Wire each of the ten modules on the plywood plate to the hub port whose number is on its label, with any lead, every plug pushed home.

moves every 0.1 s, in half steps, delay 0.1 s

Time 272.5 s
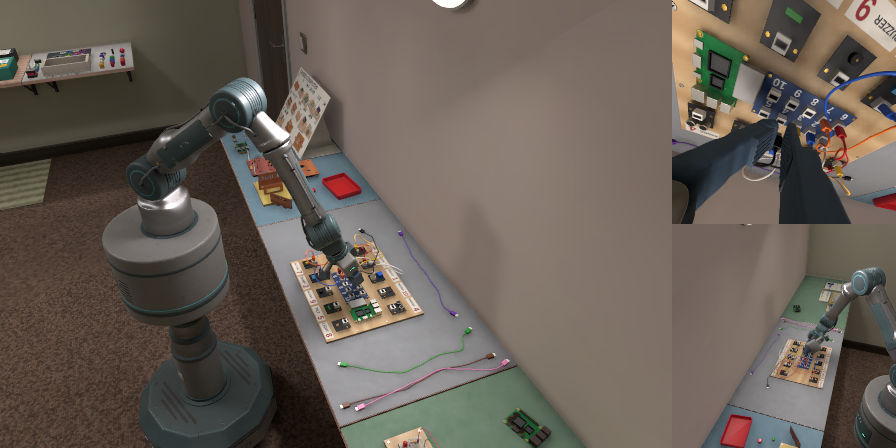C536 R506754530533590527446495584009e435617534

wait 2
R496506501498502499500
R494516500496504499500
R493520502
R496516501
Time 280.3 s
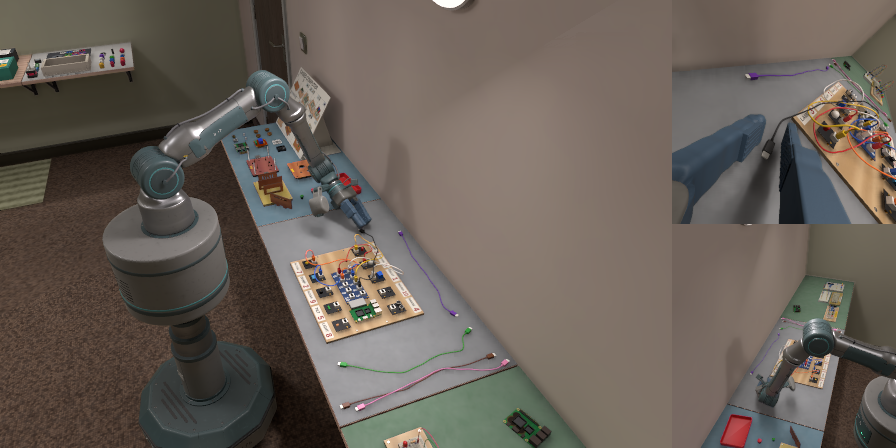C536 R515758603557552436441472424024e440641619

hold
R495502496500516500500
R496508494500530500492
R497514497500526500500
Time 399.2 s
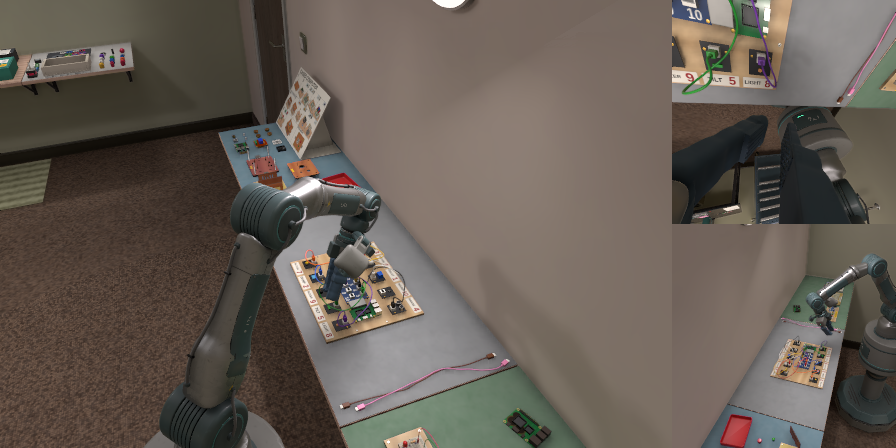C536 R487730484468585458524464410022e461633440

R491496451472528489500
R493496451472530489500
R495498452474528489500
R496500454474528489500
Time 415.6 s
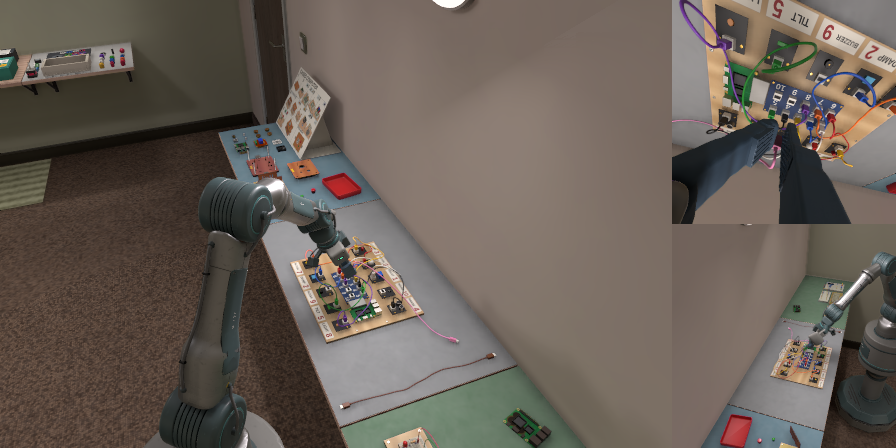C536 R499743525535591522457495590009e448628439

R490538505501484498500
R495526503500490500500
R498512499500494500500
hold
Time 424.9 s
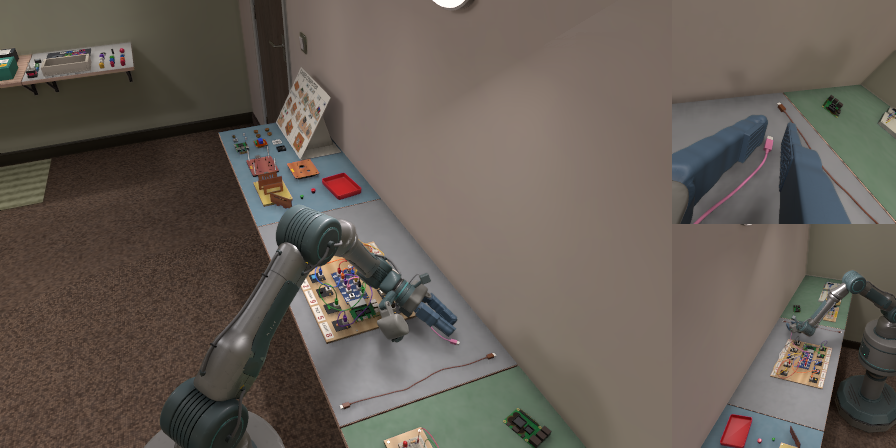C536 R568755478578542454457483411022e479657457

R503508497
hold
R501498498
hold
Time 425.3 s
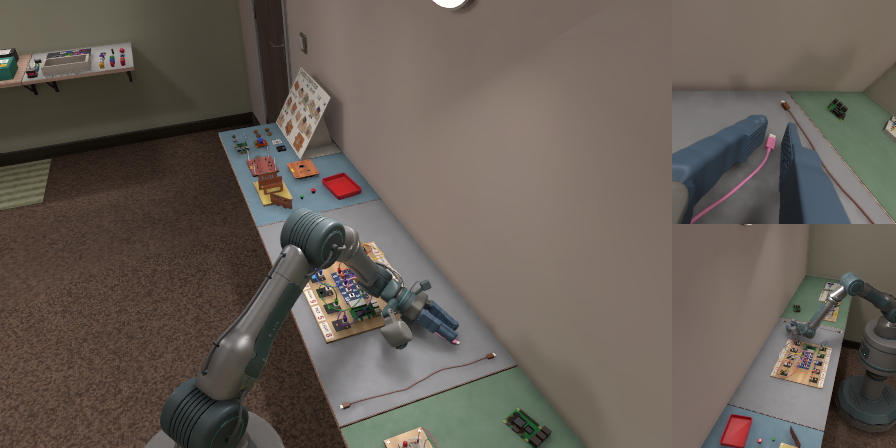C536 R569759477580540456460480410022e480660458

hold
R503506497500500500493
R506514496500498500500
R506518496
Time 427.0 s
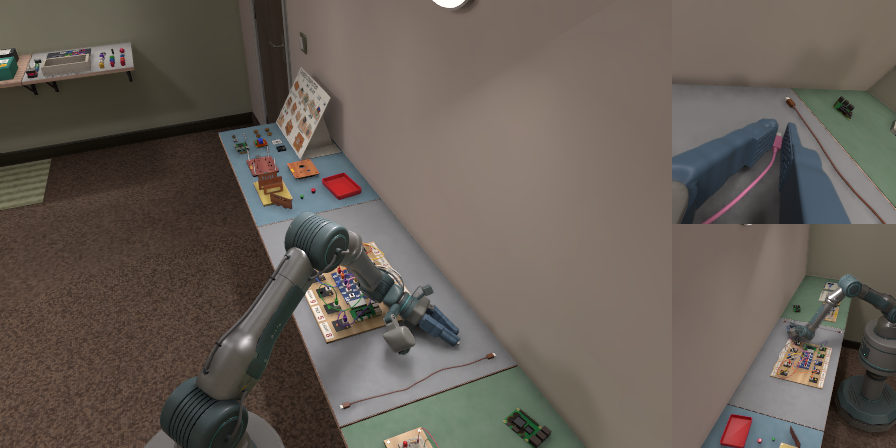C536 R571763477581540457461481410010e482663459

R499496497
R499492497
R494482498
R489468501
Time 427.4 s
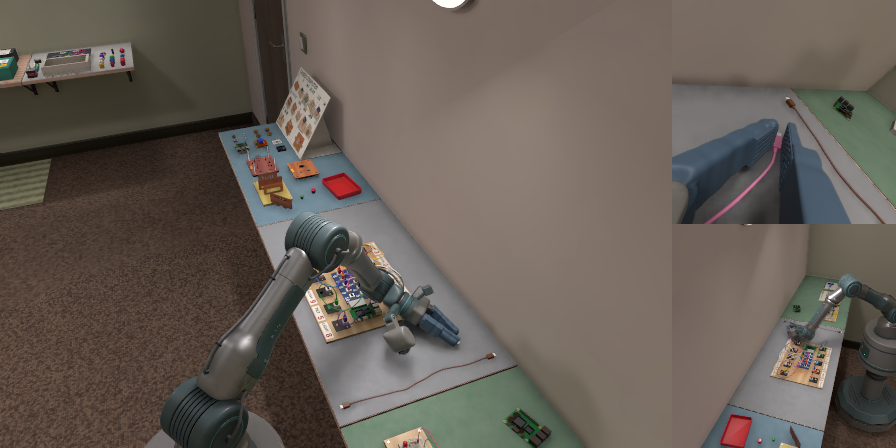C536 R571762477581540456461481410009e482663458

R487466502
hold
R498494499
hold
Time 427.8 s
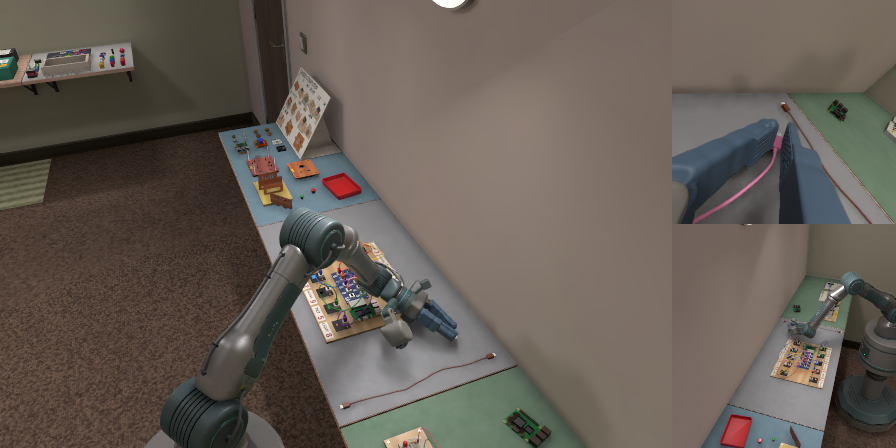C536 R569757478581540457461481410009e480659457

hold
R489484501500498506500
R478470501500496513500
R463450504501494517500
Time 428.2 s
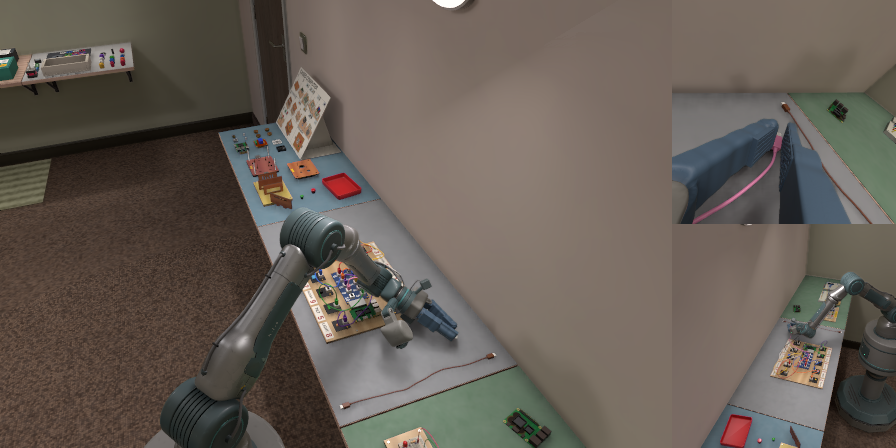C536 R569757478580541457462480410009e479658457

R450438504500494519500
R436422508501494522500
R427414509501492523500
R422412512501492523500
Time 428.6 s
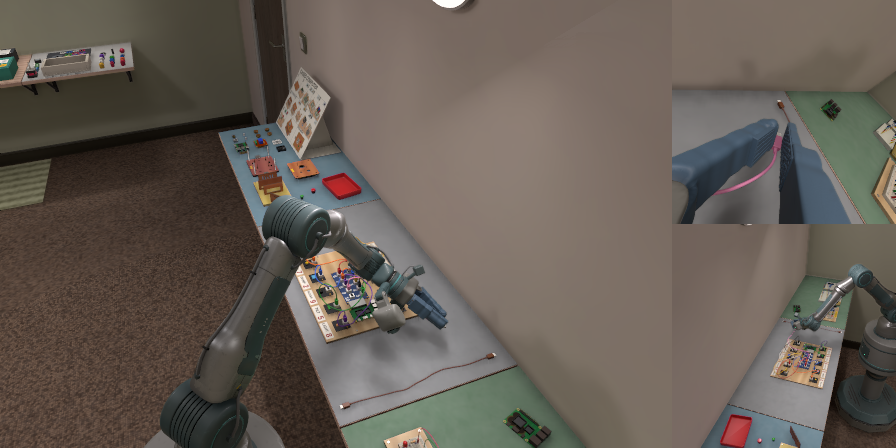C536 R560746479576551460468476408009e471645450

R417412514501492523500
R416414518500494525500
R413418521500492525500
R409426524499492527500
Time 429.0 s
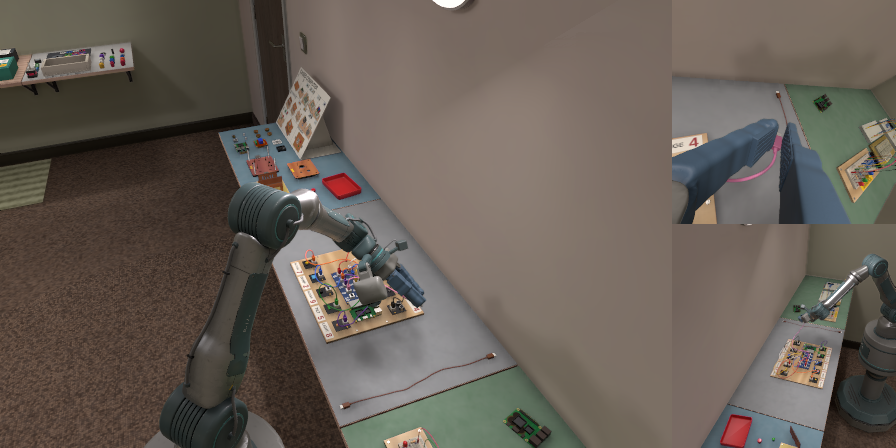C536 R543729482570563465478472407009e459632440

R406430528499492527500
R402440535500492532500
R397450541499490534500
R394466547501488536500
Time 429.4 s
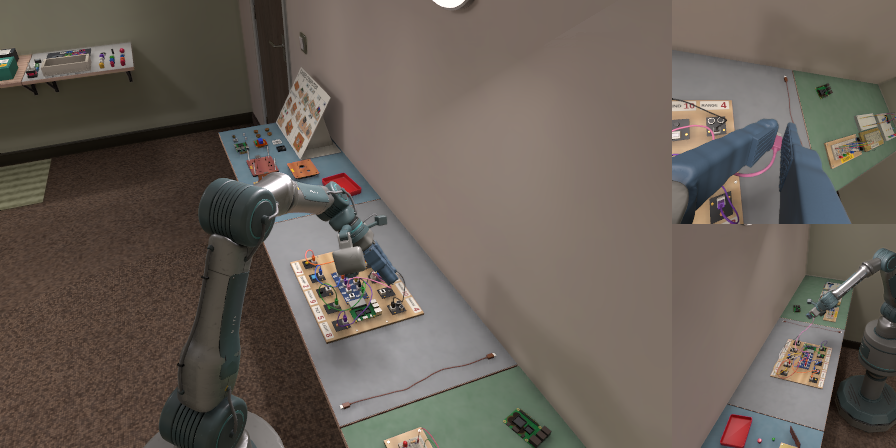C536 R525715488559575469490468406009e449625432

R390478552501488536500
R391494554500488538500
R394508557499488540500
R401524557501488542500
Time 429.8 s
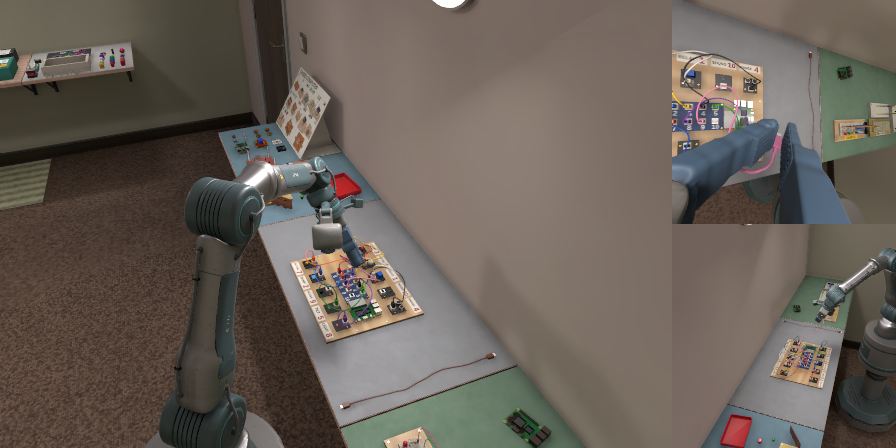C536 R503710498542587473506468406009e444624432

R409536558501488542500
R422550556501486542500
R435560554501486542500
R456570550501488542500
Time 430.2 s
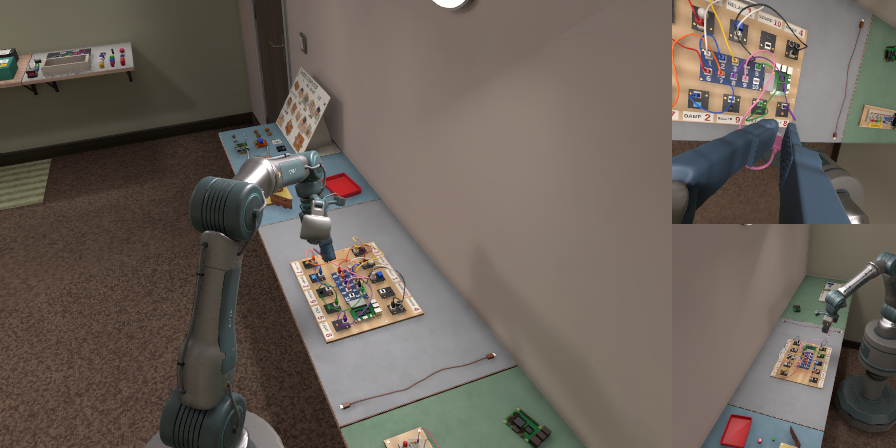C536 R485717510519595475523471407009e445628440

R474576546501488540500
R496584543501488540500
R514588541503486541500
R529588533502488539500
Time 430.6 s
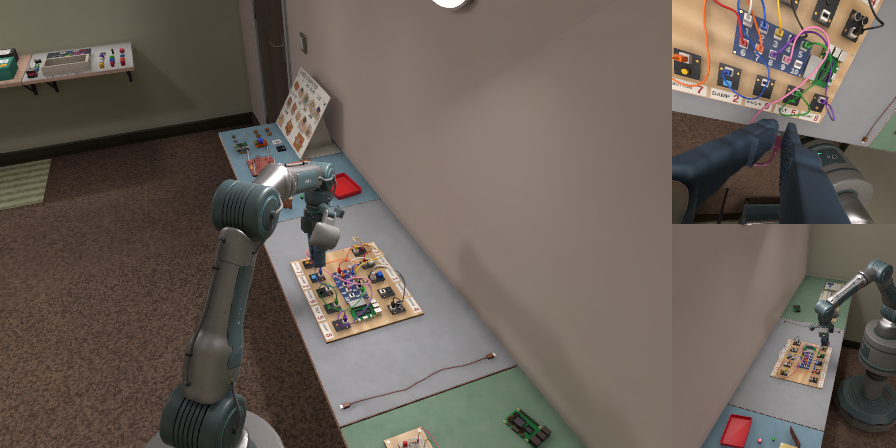C536 R479732520495597476539479410009e451637452

R536580525501490534500
R532566517501492528500
R526552511503492522500
R515534505501494515500
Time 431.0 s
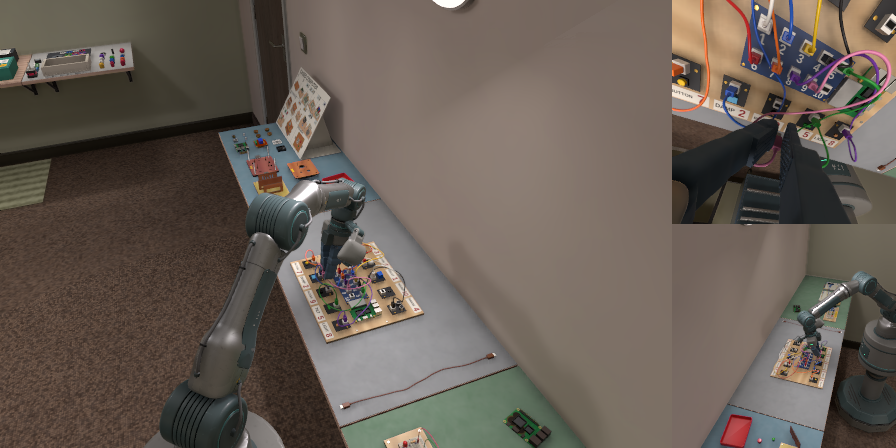C536 R485748526474593474549490414009e464653463

R510520501501498511500
R504508499501500504500
hold
hold
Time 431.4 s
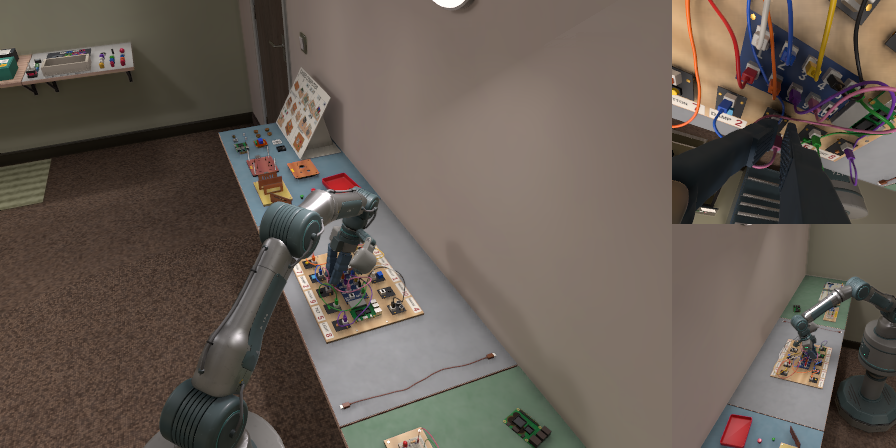C536 R488754527466590474552495415009e468660465

R499496497
hold
R500502494500498500500
R502508488501496503500
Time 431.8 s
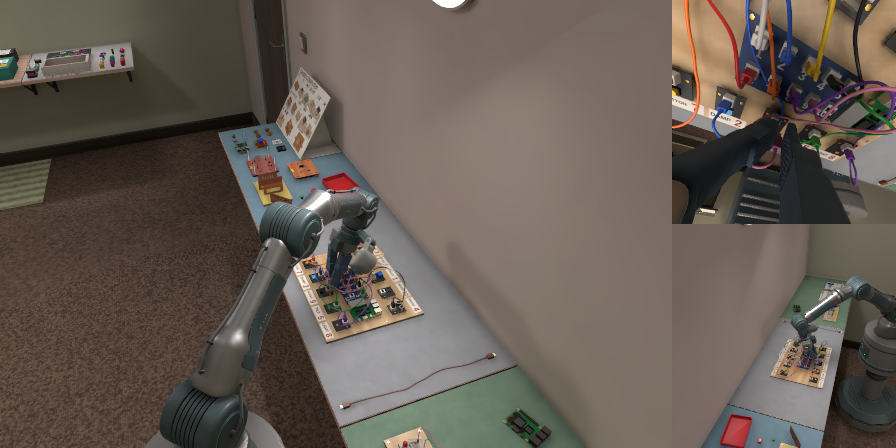C536 R487754527467591474552495415009e468660465

R504516487501494503500
R504518487
R501516492
R498508499
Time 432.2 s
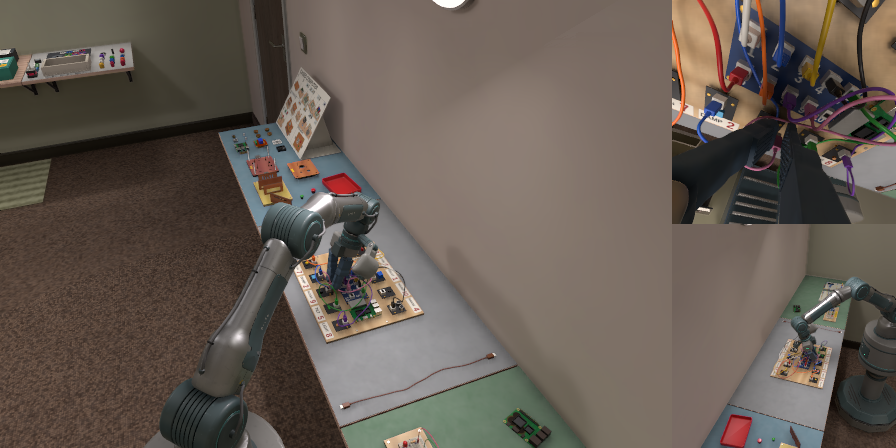C536 R488757525466590473555496417009e469660465

R497500509
R495498515
R492498518
R490498518
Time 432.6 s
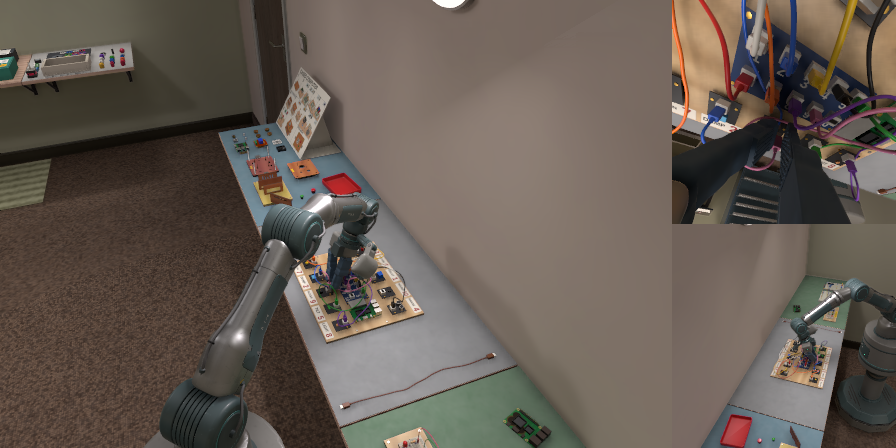C536 R487758527466590473555496417009e469662467

R492496512
R496496505
R501496496
R504498489
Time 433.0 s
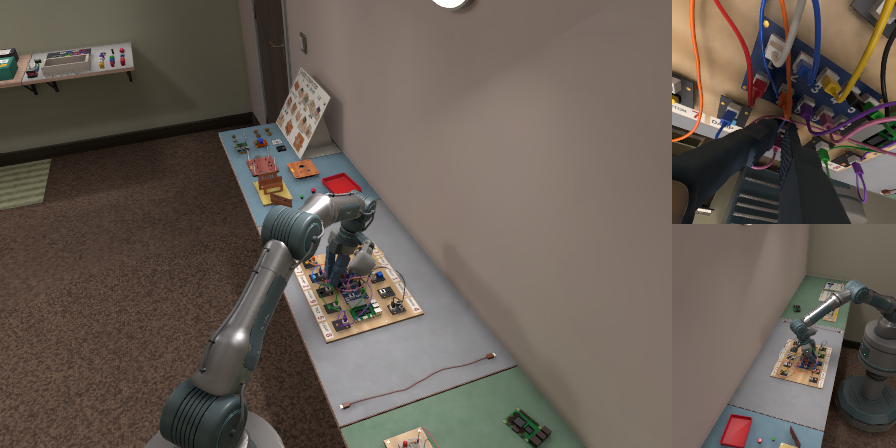C536 R486758530467590473555496417009e468664468

R504498487
hold
R501498496
R499502497
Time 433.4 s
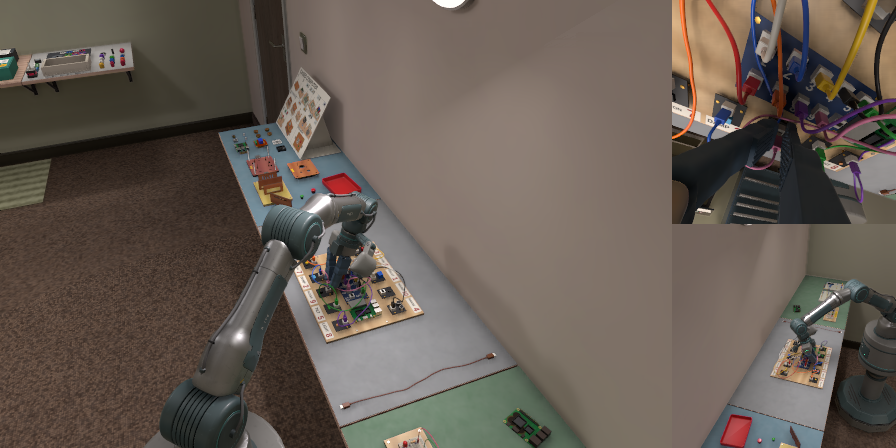C536 R487758528466590473555496416009e469663467

R499504497
R499502497
R499502497
R500502494
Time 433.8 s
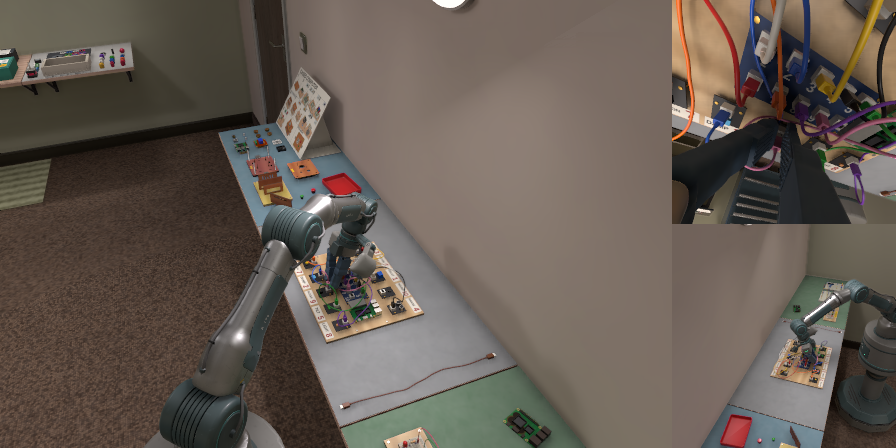C536 R487759528466590473555496417009e469663468

R498504493500500500495
R497508495
R495512496496500499500
R495516496492500497500
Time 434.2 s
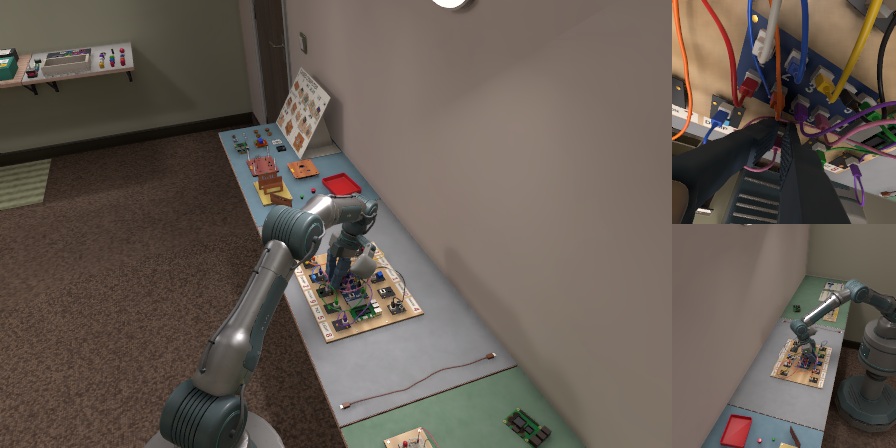C536 R487759528466590473555496417009e469663468

R494518498493500496500
R492520497
R492518497498500499500
hold
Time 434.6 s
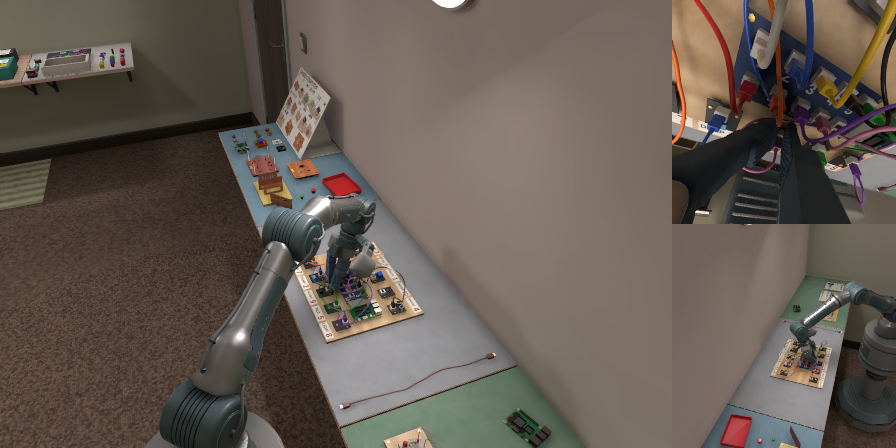C536 R487760528468590470555492417008e468666469

hold
R497508497
R499500497503502499510
R501498496503502499508
hold
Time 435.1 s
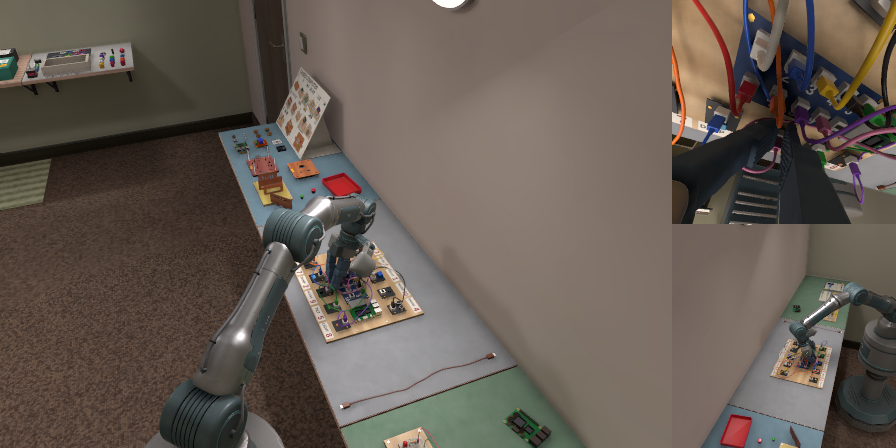C536 R487760528468589469555491417008e469667470

R499498496500500500500
R499496496
R503490497
R507480498
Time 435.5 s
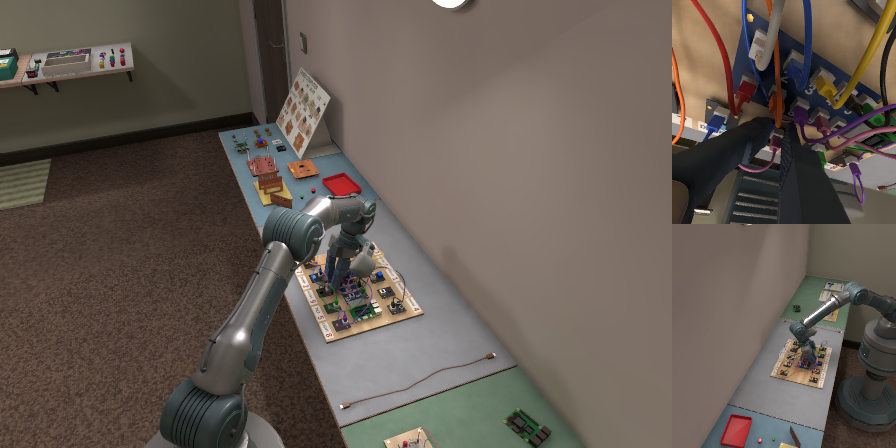C536 R487760528468590469555491417016e469666469

R512462502
R515448501500500500505
R510434491
R498424476
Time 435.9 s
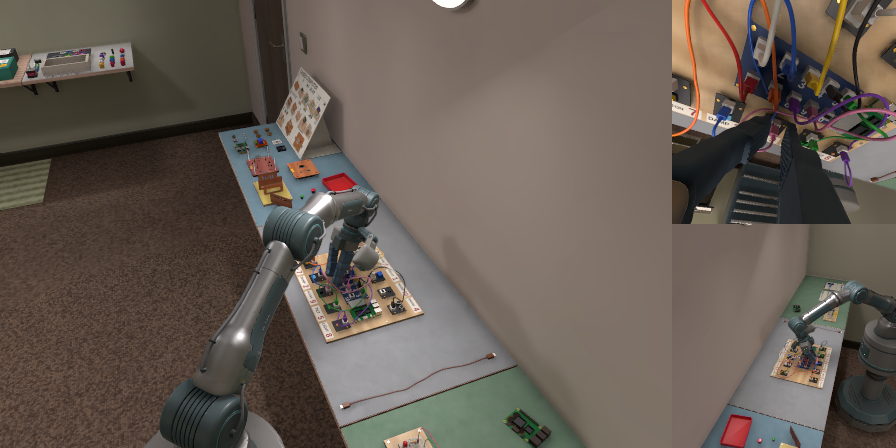C536 R489753528468590469555491417022e469665468

R479420451500502500500
R467426430496504499500
R460438417487512494500
R462452420478522490500
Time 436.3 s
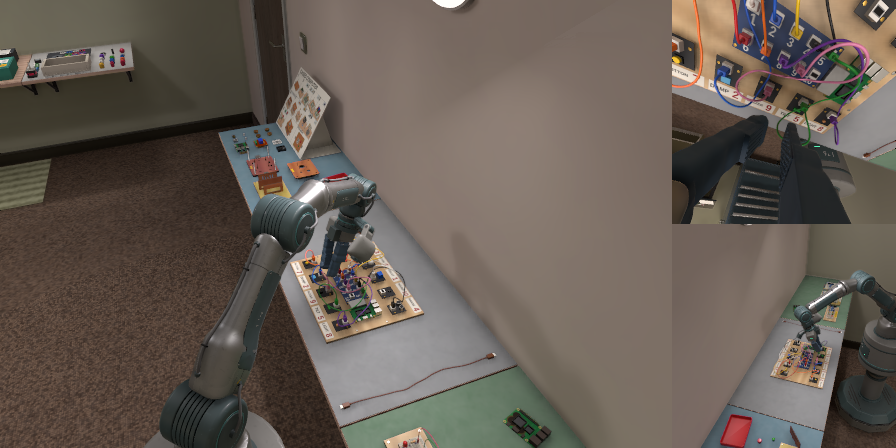C536 R485738518468589469553490416021e465652460

R464464425474528489500
R469472428472528489500
R475476430472528489500
R476480433472528489500
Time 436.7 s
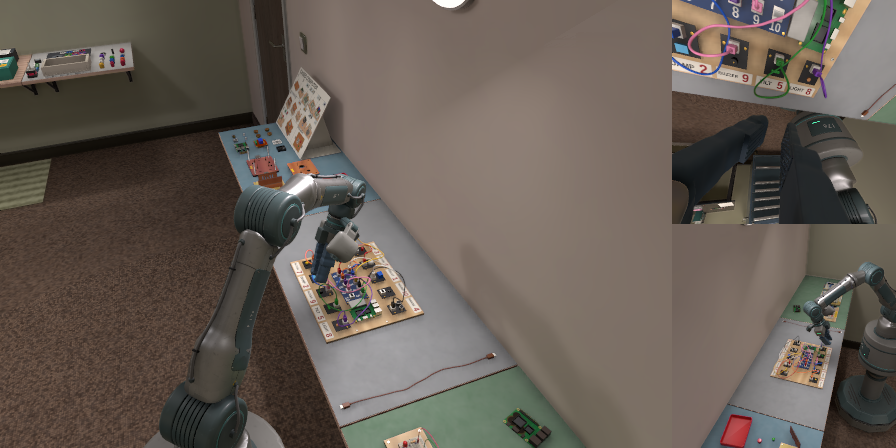C536 R479732504469586460535471411021e460641452

R479484436472530489500
R481486437472528489500
R484488440472528489500
R486490441472528489500
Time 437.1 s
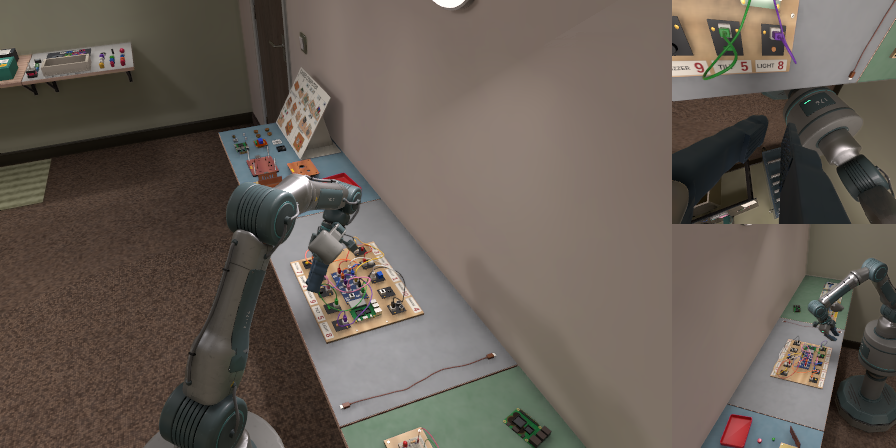C536 R475729491466580451514453413021e458636447

R488492443472528489500
R491494444474528489500
R494496447475528487500
R496498448474528489500
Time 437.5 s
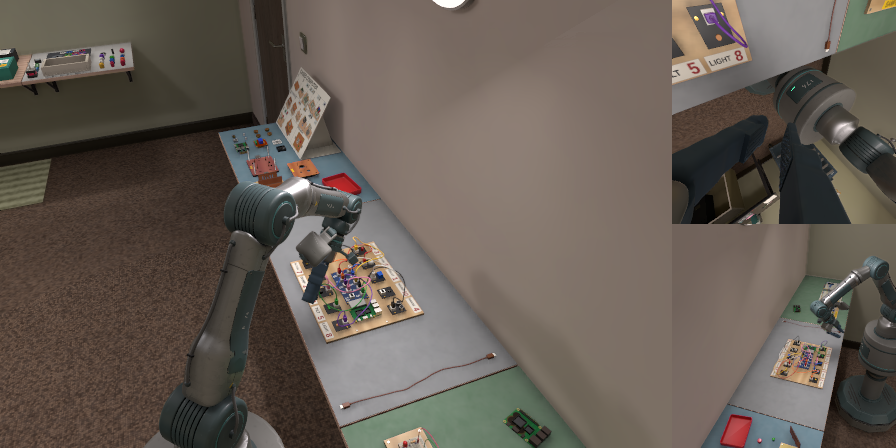C536 R472728480462574444493437423021e458634444

R498500449474528489500
R501502452474528489500
R503502453473528487500
R505504455472528489500
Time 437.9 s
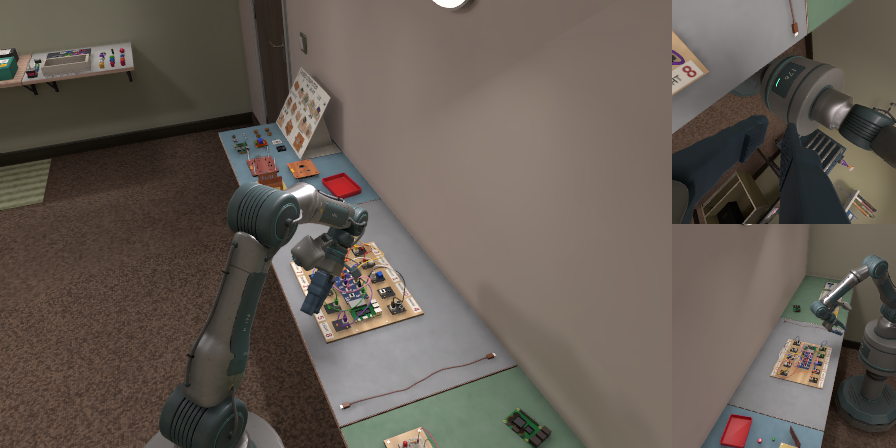C536 R472729471457566439473426438021e460634442

R506506456474528489500
R508508456474528489500
R510508457475528487500
R511510460475528487500
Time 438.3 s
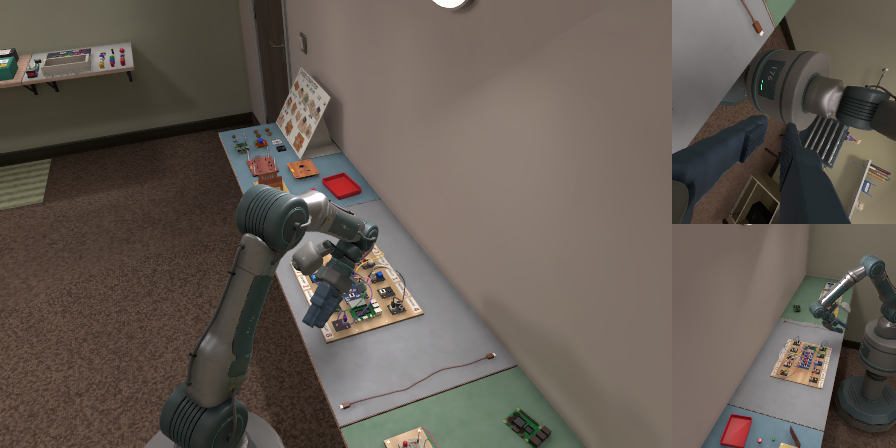C536 R474730462449559437456419460021e464635441

R513510462475528487500
R517512463472528489500
R518514464472528489500
R518516466474528489500
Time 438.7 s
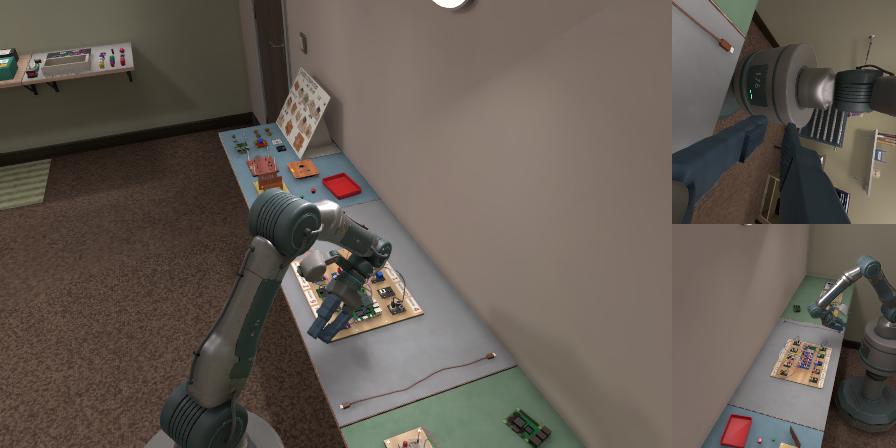C536 R477733455441552438444419486021e469637440

R518516466475526487500
R520518467475526487500
R521518469475528487500
R523520470475528487500
